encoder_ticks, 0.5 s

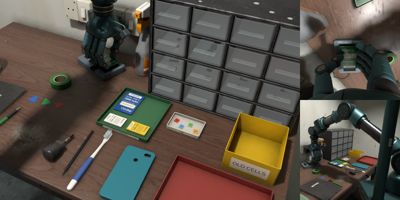R joints -45 53 70 -1 58 -159, 519 499 56, -2 -1 -100, -91 -42 2, 35, tips 0 -27 144, 35 22 146, 12 26 147, -12 26 146, -35 25 147. Camera 355 -341 598, 27 72 -65, 94 -33 2
1539,2656,2840,2037,2711,236,35,0,-27,144,35,22,146,12,26,147,-12,26,146,-35,25,147

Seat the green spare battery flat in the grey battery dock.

1536,2662,2850,2046,2688,226,20,0,-21,142,35,22,146,12,23,146,-12,23,146,-35,23,146
